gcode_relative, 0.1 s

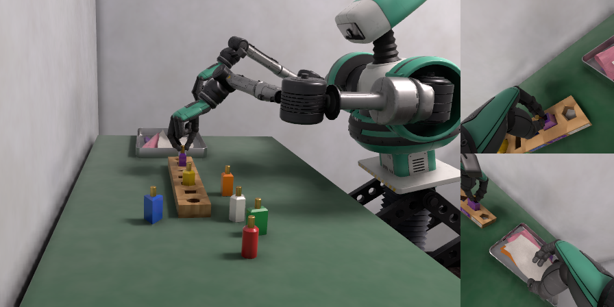R 543 -359 170, -1 0 -100, 98 20 -1, 32, tips 15 23 124, 23 70 125, 7 70 125, -10 40 66, -21 39 60. L 625 -44 84, 5 3 -100, -98 -18 -5, 4, tips 15 -36 124, 23 -52 125, 6 -58 126, -10 -43 57, -22 -41 52. Base. Camera 618 1174 370, -10 -97 -24, -99 9 5

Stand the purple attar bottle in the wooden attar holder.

T1 G91 G1 X0.0 Y0.0 Z0.0 A0.0 B0.0 C0.0 S32.3
T2 G91 G1 X0.0 Y0.0 Z0.0 A0.0 B0.0 C0.0 S6.0
T2 M100 (thumb) 0.4 1.3 0.1
T2 M100 (index) 0.1 -1.1 0.0
T2 M100 (middle) -0.2 -1.7 0.2
